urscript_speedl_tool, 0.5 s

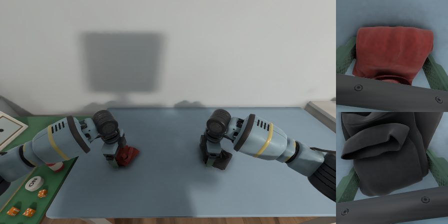R 181 527 327, 0 100 0, -10 0 -99, 97. L -222 527 322, 0 100 0, 6 0 100, 97. Base. Head 0 40. Camera 1339, 0 64 77, 100 0 0

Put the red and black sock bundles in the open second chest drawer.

speedl(in_tool([0.000, 0.001, 0.000, 0.01, 0.00, 0.00]), a=5) # right
rq_move(54) # right
speedl(in_tool([0.000, 0.000, -0.002, 0.00, 0.00, 0.00]), a=5) # left
rq_move(52) # left
set_base([0.000, 0.000, 0.000])
set_head([0.00, 0.00])
